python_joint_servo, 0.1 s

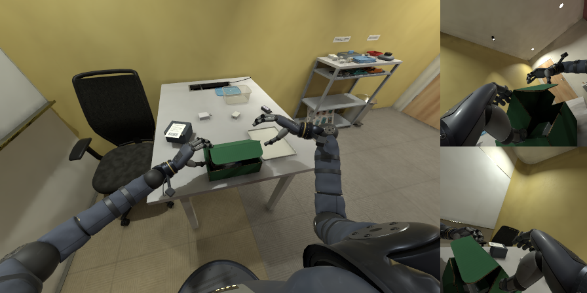R joints 14 28 29 97 98 -81 -37, 514 -327 918, 31 71 -64, 63 35 70, 78, tips 15 0 124, 21 93 125, 4 93 125, -13 94 121, -27 92 108. L joints 47 28 -73 87 11 23 53, 530 -100 852, 18 -88 -44, -28 38 -88, 66, tips 15 -6 124, 21 -87 126, 4 -87 125, -13 -87 122, -28 -89 109. Torso joints 590. Camera 127 -25 1304, 67 -22 -71, -31 -95 0
right.servo_j([0.241, 0.486, 0.502, 1.700, 1.706, -1.419, -0.640])
right.gripper.move(0.078)
right.move_thumb(0.015, 0.000, 0.124)
right.move_index(0.021, 0.093, 0.125)
right.move_middle(0.004, 0.093, 0.125)
right.move_ring(-0.013, 0.094, 0.121)
right.move_little(-0.027, 0.092, 0.108)
left.servo_j([0.829, 0.484, -1.276, 1.525, 0.186, 0.396, 0.932])
left.gripper.move(0.066)
left.move_thumb(0.015, -0.006, 0.124)
left.move_index(0.021, -0.087, 0.126)
left.move_middle(0.004, -0.087, 0.125)
left.move_ring(-0.013, -0.087, 0.122)
left.move_little(-0.028, -0.089, 0.109)
torso.move(0.590)

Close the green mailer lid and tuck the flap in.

right.servo_j([0.235, 0.546, 0.454, 1.830, 1.585, -1.370, -0.391])
right.gripper.move(0.082)
right.move_thumb(0.015, -0.002, 0.124)
right.move_index(0.021, 0.095, 0.125)
right.move_middle(0.004, 0.095, 0.125)
right.move_ring(-0.013, 0.096, 0.121)
right.move_little(-0.028, 0.096, 0.106)
left.servo_j([0.828, 0.485, -1.276, 1.525, 0.185, 0.396, 0.932])
left.gripper.move(0.064)
left.move_index(0.021, -0.083, 0.126)
left.move_ring(-0.013, -0.088, 0.122)
left.move_little(-0.028, -0.089, 0.110)
